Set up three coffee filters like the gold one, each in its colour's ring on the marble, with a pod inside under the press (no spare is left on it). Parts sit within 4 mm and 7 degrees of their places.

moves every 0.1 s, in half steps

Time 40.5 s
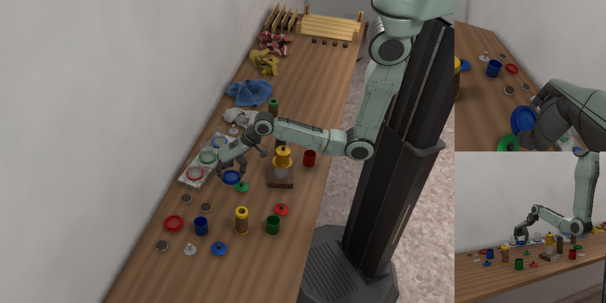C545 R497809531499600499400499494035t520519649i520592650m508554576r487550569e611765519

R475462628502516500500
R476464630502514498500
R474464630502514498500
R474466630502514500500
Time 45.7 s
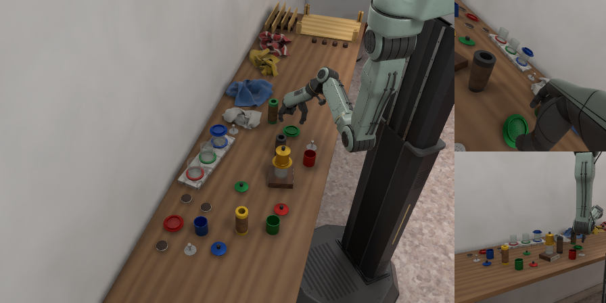C545 R568816611498600500402498518045t520512649i519600650m508552590r487548580e613764526

R504524502
R500512500
R500506500
hold
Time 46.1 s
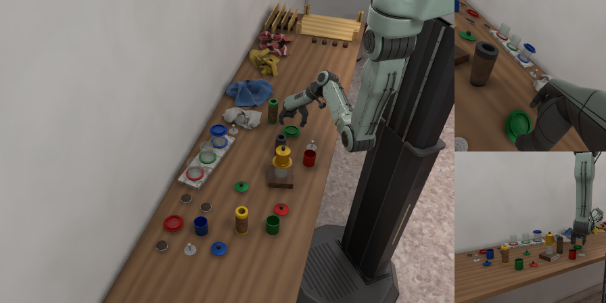C545 R568820612499600500402499518045t520512649i519600650m508552590r487548580e613764526

hold
hold
R500514500t499504500i500497500
R500528500t499506500i500495500
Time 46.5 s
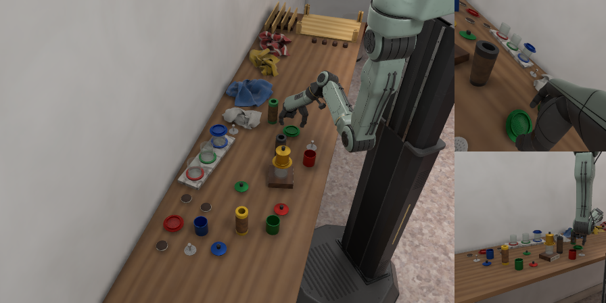C545 R568820612499600500402499518045t520512649i519600650m508552590r487548580e613764526

R500532500
R500528500t500503500
R500522500t501509499i501491499m500500497r500500498
R500514500t501500500i500499500m499500500r500501500
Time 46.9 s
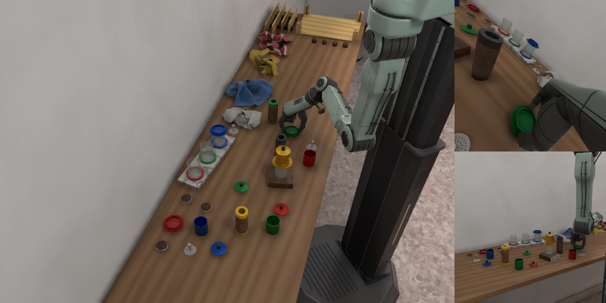C545 R568828612499600500402499518035t519519649i520593650m508552589r487548579e613764527

R500506500t500499500m500500501r500500501
R500504498r500500501
R500504498
Rt500499500
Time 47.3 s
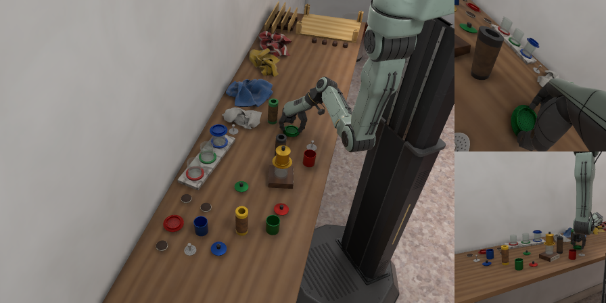C545 R568828612499600500402499518035t520519648i519594650m508552590r487549580e613764527

Ri500498500
Ri500495500
Ri500499500
Rt500508500i501493500m500500499r500500499
